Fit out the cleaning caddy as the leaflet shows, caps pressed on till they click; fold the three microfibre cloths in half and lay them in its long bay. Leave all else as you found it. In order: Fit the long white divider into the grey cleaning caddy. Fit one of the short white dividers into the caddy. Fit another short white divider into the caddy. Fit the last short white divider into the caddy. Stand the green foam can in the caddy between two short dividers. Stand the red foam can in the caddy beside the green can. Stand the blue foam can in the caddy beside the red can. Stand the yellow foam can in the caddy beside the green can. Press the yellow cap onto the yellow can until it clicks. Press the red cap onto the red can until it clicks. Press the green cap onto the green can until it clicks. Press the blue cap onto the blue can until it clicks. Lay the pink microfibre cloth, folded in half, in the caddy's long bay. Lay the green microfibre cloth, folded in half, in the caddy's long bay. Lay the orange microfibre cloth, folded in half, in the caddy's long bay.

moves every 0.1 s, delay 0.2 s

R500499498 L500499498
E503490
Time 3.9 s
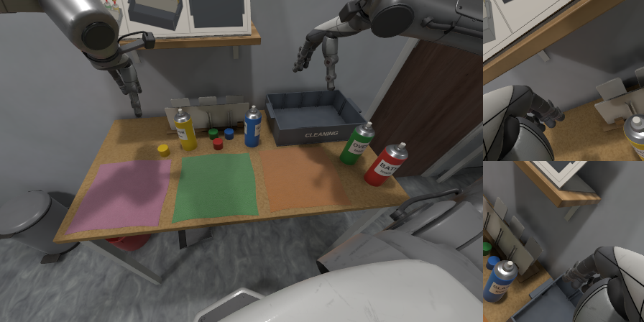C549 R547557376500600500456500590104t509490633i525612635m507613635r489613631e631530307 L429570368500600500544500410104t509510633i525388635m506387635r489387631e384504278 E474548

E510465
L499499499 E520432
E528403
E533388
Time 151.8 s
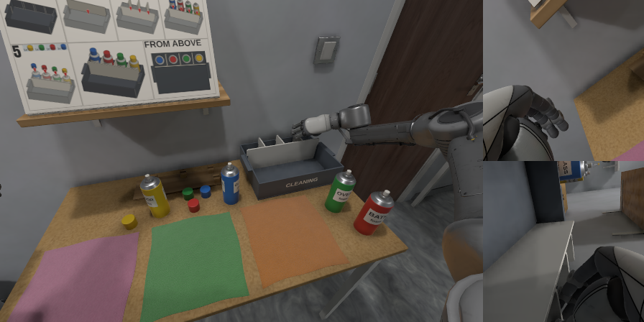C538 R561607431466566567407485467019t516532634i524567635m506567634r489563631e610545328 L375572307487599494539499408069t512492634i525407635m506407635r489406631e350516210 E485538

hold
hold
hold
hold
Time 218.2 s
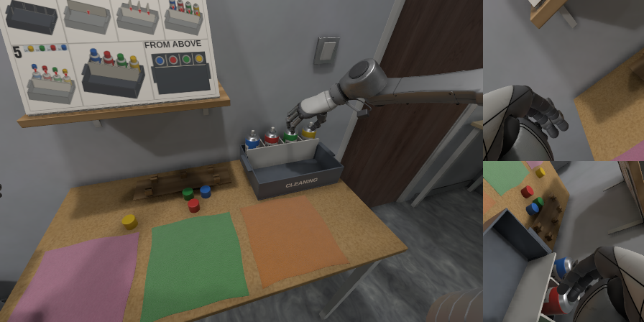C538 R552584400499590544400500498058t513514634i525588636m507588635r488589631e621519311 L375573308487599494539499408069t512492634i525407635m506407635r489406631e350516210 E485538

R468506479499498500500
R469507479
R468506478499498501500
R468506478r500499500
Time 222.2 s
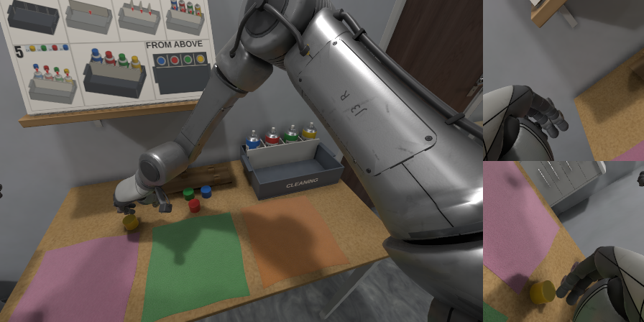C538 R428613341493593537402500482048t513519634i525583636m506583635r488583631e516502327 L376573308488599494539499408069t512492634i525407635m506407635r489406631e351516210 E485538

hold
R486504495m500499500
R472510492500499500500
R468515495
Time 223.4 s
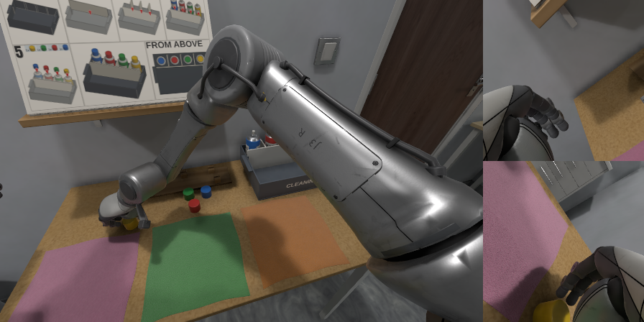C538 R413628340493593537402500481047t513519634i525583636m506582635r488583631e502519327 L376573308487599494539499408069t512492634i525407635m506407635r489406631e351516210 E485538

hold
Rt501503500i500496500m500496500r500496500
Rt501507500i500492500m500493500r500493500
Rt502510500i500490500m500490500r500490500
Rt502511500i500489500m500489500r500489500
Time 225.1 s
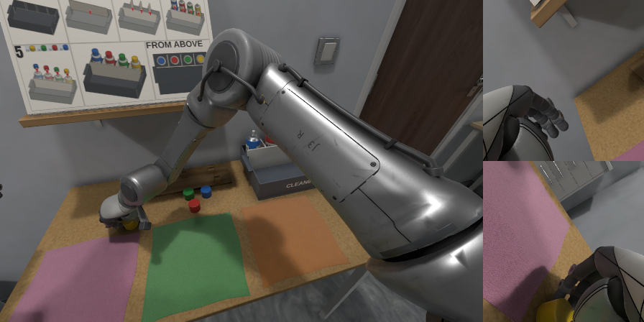C538 R413628340493593537402500481028t515529634i526574635m506574635r488567631e502518327 L376573308488599494539499408069t512492634i525407635m506407635r489406631e351516210 E485538

R505476499t502524493
R513476501t502524492
R523481506500501500500t502525492m500491497
R531487509t502527492i497482495
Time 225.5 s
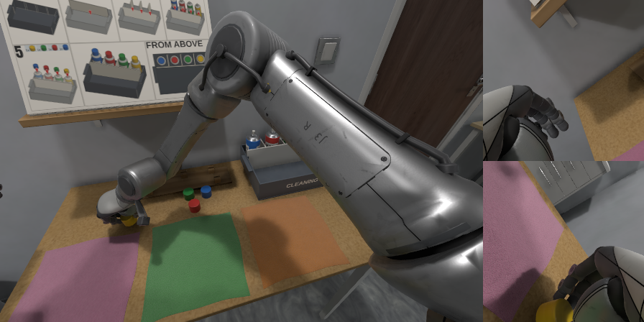C538 R416619340492592537402500481029t515528634i526573635m507573635r488567631e506511326 L376573308488599494539499408069t512492634i525407635m506407635r489406631e351516210 E485538

R535489511500501500500t503530490i497480494m500489496
R536490512t503534488i497478493m500488496
R535491512499501499500t504535486i497477492m500487495
R535491511499502499500t504535486
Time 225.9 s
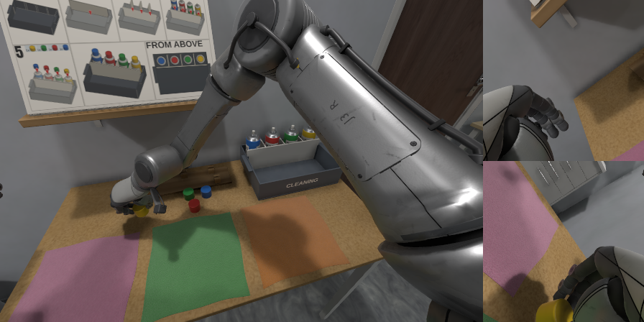C538 R428614344493592538402499482029t515528634i526573636m507573635r488567631e519505330 L376573308488599494539499408069t512492634i525407635m506407635r489406631e351516210 E485538

R535491511t503535486m499487495
R536491511500501500500t503535487
R536491511500501500500t503534487
R536491512t503534487
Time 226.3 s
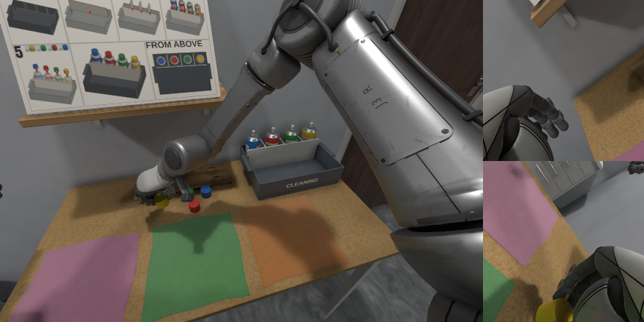C538 R443611349494593537401500484028t515529634i526573636m506574636r488567631e534502333 L376573308488599494539499408069t512492634i525407635m506407635r489406631e351516210 E485538

R536491512500501499500t503535486
R536491511500502499500t503535486
R535491511t503535487
R535491511499501500500t503534487
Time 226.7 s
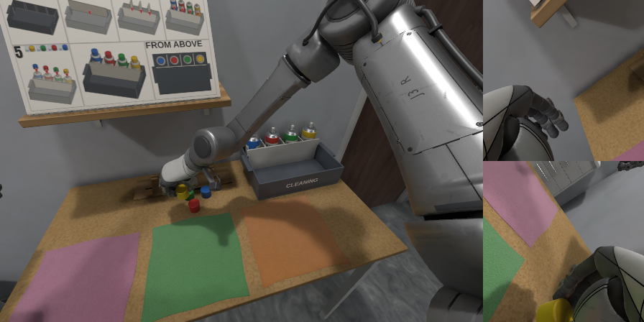C538 R458607354494592538401500485028t515529634i526573636m506573636r488567631e550500334 L376573308488599494539499408069t512492634i525407635m506407635r489406631e351516210 E485538

R536491512500501500500t503534487
R536490512500502500500t503534487
R535490511t503534487
R535491511t503534487
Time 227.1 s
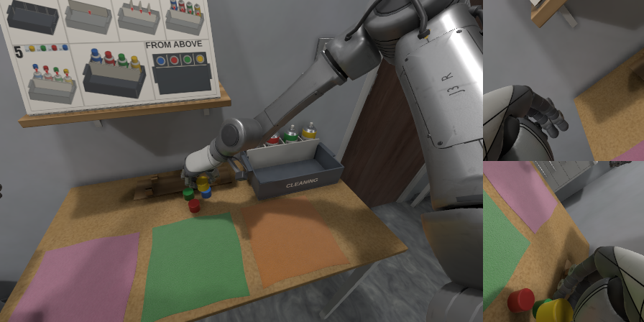C538 R476603360495593537401499488028t515529634i526573636m506573636r488567631e568500333 L376573307488599494539499408069t512492634i525407635m506407635r489406631e351516210 E485538

R535491511500501499500t503534487i496476492e539510494
R536491511500502499500t503534487e538511492
R536491513t503534487e538511490
R535491513499501500500t503534487e536512490
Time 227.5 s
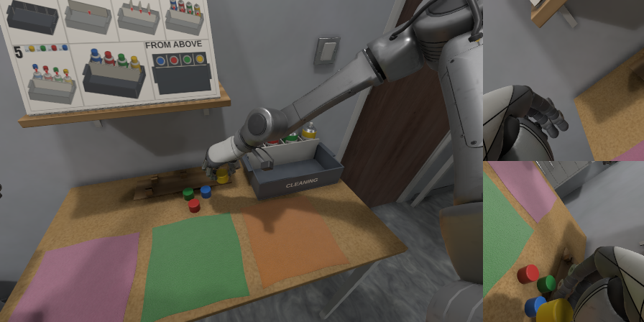C538 R491599365496592538401500489028t515529634i526573636m506573636r488567631e586503329 L376573308488599494539499408069t512492634i525407635m506407635r489406631e351516210 E485538

R534492515t503534487e533513490
R534493516500502500500t503534487e530514490
R534493518t503534487e528514489
R533492518t503534487
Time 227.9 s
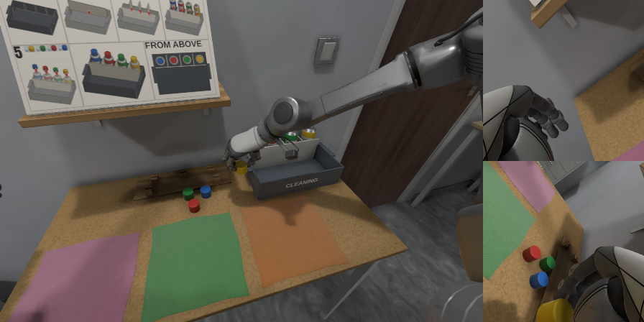C538 R504596370496593537400499490028t515529634i525574636m506573636r488567631e601508324 L375573308488599494539499408069t512492634i525407635m506407635r489406631e350516210 E485538

R532492517500501500500t503534487
R532493518500502500500t503534487
R533493518t503534487
R533493517500502500500t503534487
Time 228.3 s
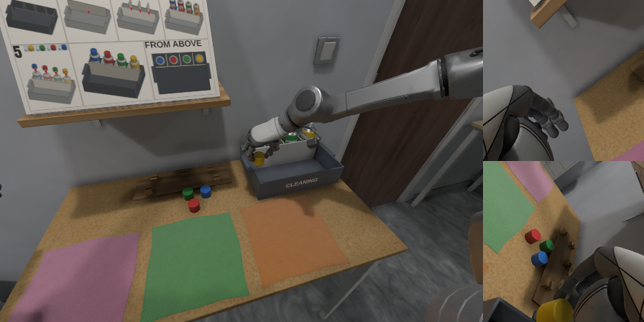C538 R518593378496593537400499492028t515529634i525574636m506573636r488567631e611513318 L375573308488599494539499408069t512492634i525407635m506407635r489406631e350516210 E485538

R533493518t503534487
R532493518500501499500t503534487
R532492518500502499500t503534487
R532492517t503534487
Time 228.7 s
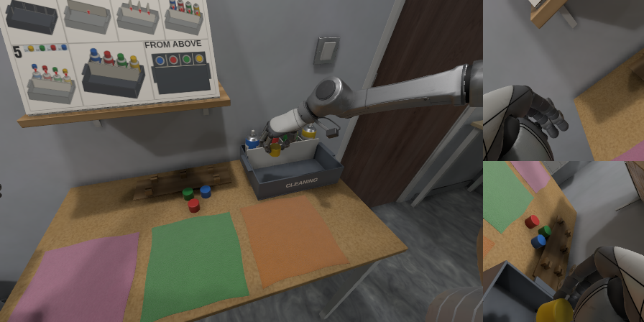C538 R534589387497593537400499494028t515529634i525574636m506573635r488567631e618517314 L375573308487599494539499408069t512492634i525407635m506407635r489406631e350516210 E485538

R532493517t503534487
R532493518501501500500t503534487m501487495
R533492518501502500500t503534487
R533492517500502500500t502534487
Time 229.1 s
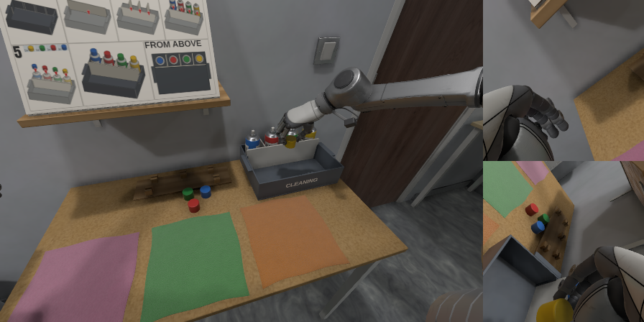C538 R548586395498593538400499496028t515529634i525574636m506573636r488567631e621519311 L375573308487599494539499408069t512492634i525407635m506407635r489406631e350516210 E485538

R532493517t502534487
R532494518500502499500t502534487
R531493518t502534487e496501505
R526494521t502534487
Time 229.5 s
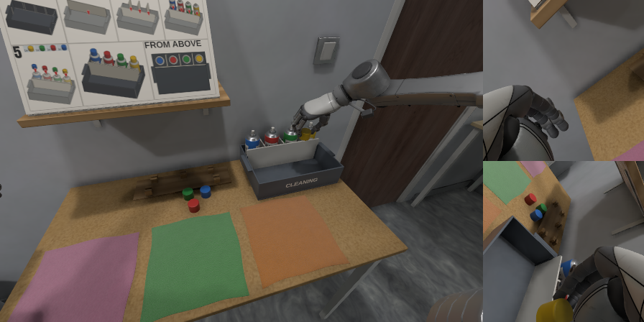C538 R561584402498593537400499498029t515529634i526573636m507573636r488567631e622521311 L375573308487599494539499408069t512492634i525407635m506407635r489406631e350516210 E485538

R517496526t502534487
R509499523t502534487
R503500511t503534487
R500499502501501500500t503534487
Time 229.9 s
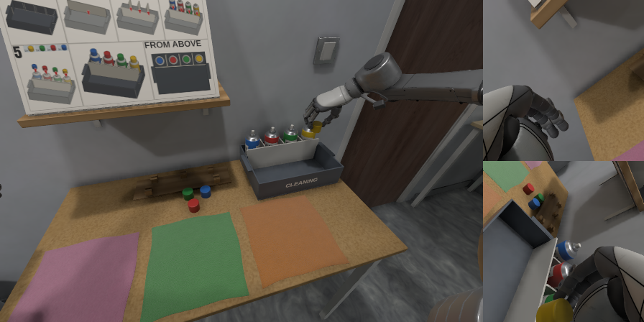C538 R571582413499593537400499499029t515529634i526573636m507573636r488567631e618523316 L375572308487599494539499408069t512492634i525407635m506407635r489406631e350516210 E485538

R500498498t503534487
Rt503534487
R500500507t503534487
R501501523t503534487
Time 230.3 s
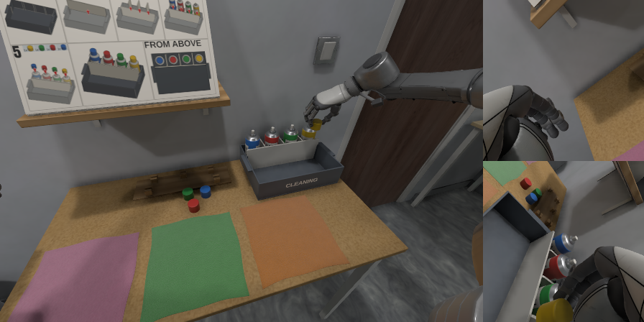C538 R572582414499593538400499500029t515529634i526573636m507573636r488567631e618524317 L375572307487599494539499408069t512492634i525407635m506407635r489406631e350516210 E485538

R502502531t503534487
R501501530t503534487
R501500523t503534487
R501500516t503534487
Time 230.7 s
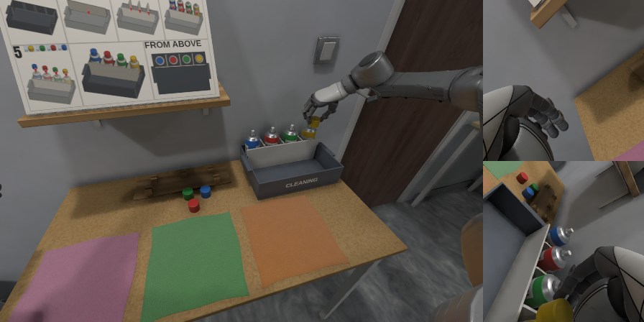C538 R572583426499593537400499499029t515529634i526573636m507573636r488567631e609529326 L375573308487599494539499408069t512492634i525407635m506407635r489406631e350516210 E485538

R501499510t503534487
Rt503534487
Rt503534487
Rt503534487
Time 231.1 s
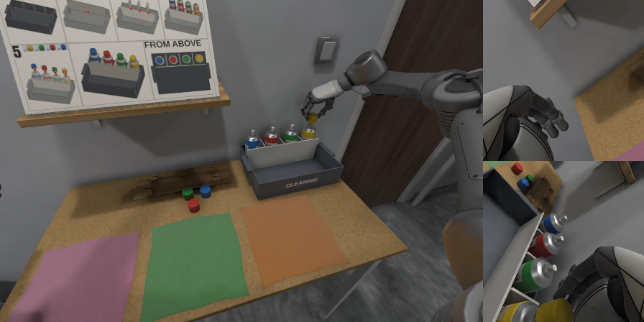C538 R573583431499593537400499499029t515529634i526573636m507573636r488567631e603532331 L375572307487599494539499408069t512492634i525407635m506407635r489406631e350516210 E485538

Rt503534487
Rt503534487
Rt503534487
R499499498t503534487
Rt503534487
Rt503534487
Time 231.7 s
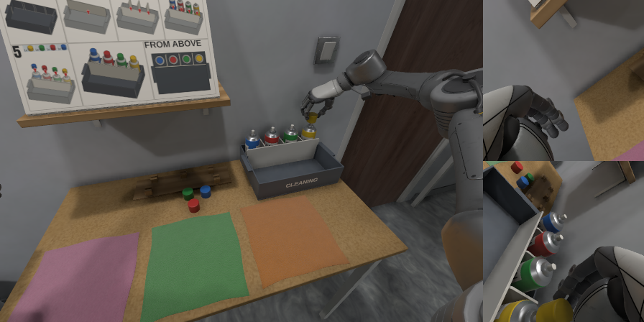C538 R573583431499593538400499500029t515529634i526573636m507573636r488567631e604532330 L375572307487599494539499408069t512492634i525407635m506407635r489406631e350516210 E485538

Rt503534487
Rt503534487
Rt503534487
R500501499498500501500t503534487
R501502500497500503500t503534487
R501503502496500503500t503534487
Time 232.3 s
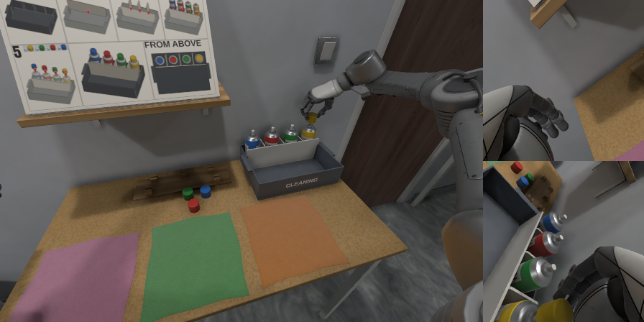C538 R573584431498593536400498500029t515529634i526573636m507573636r488567631e603533331 L375572307487599494539499408069t512492634i525407635m506407635r489406631e350516210 E485538

R500503501496500503500t503534487
R500503500t503534487
R500503499t503534487
R500503498t503534487
